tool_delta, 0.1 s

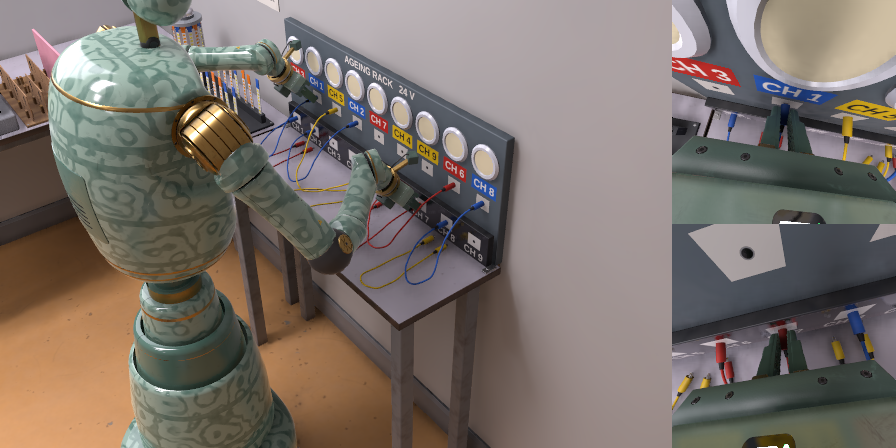R 135 1089 1507, 53 76 37, 56 0 -83, 11. L -122 990 1900, 52 77 37, 58 0 -81, 11. Base. Camera 1149, -3 60 80, 100 5 0

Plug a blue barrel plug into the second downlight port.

R509499507500501500489 L509500508500501500489 B500500500
